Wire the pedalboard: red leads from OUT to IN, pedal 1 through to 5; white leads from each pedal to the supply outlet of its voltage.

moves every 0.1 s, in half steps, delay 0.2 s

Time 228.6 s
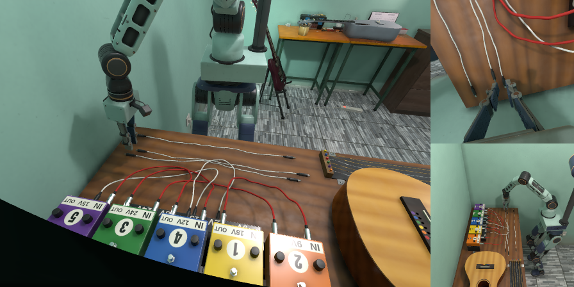C543 R430619378487599503484500401020e492485404

R498504499
hold
hold
R494514498
R488528500500502500497
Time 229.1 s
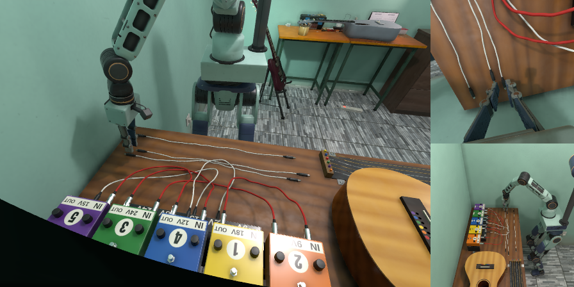C543 R430621378486599502484500401020e491486403

R487536498
R488536500
R491528499
R494520501
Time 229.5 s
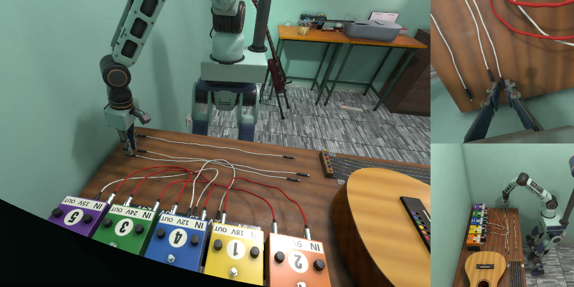C543 R428626378486599502484500401017e488490401

R499514502
R500506500500500500483
hold
hold
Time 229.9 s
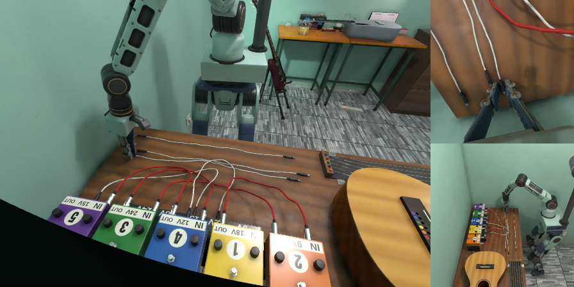C543 R426630378486599502483500401017e486493400

R501504498
hold
hold
R501500498
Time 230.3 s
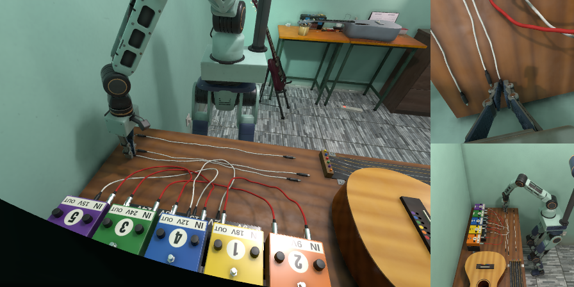C543 R426631378486599503483500401009e486493400

R503478495500494500500
R506450494500486500500
R508434491500468500500
R506432487500452500500
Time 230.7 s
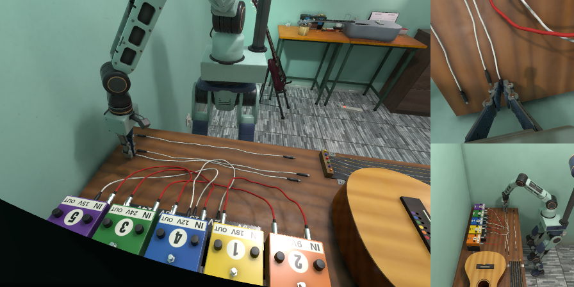C543 R427627377486599502487500401009e487492401

R507436483502444501500
R509442479502444501500
R513446473501442498500
R516450465501442498500
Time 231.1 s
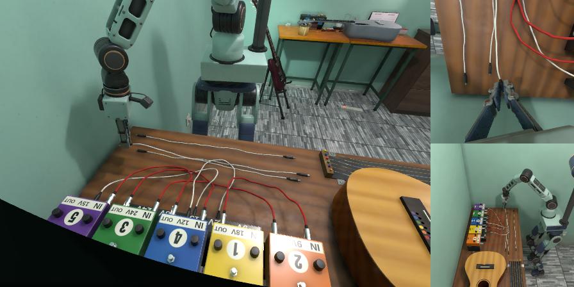C543 R428613374486599497523500403009e489481409

R526458453500442500500
R538470439500444500500
R551482419500444500500
R563494400500444500500
